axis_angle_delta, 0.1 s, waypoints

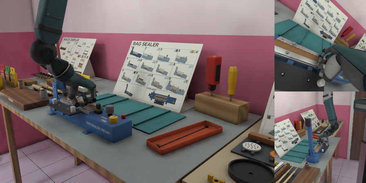R 299 -319 869, 12 3 -99, 42 -91 2, 0, tips 12 38 106, 23 54 109, 6 45 70. Base. Camera -498 -459 1138, 96 -5 -26, -6 -100 -1

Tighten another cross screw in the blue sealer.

position: 0.1 0.1 -0.1; rotation: 0.38 -0.28 0.88 0.4; thumb: 0.7 0.8 -0.4; index: -0.2 -0.9 -0.6; middle: 0.0 0.0 -0.1
